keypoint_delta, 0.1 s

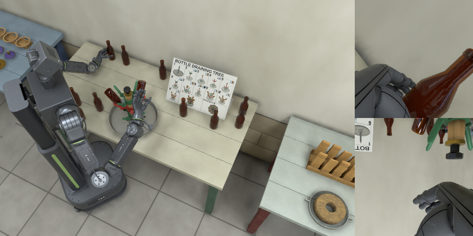R -180 1324 1000, 52 -62 58, -46 37 81, 81, tips 12 -7 104, 17 86 105, 3 86 105, -10 86 102, -23 84 88. L -515 1661 1649, 91 6 41, 41 0 -91, 67, tips 12 -1 104, 17 -82 107, 3 -80 105, -11 -79 102, -23 -81 90. Base. Camera 1727, -1 84 54, 100 1 0

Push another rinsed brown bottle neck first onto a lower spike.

R500500500502498496498501504t500500500i500500500r500500500l500502499 L504500501499501505503502497t501501500i500500499m500502500r500500500l500500500 B500500500
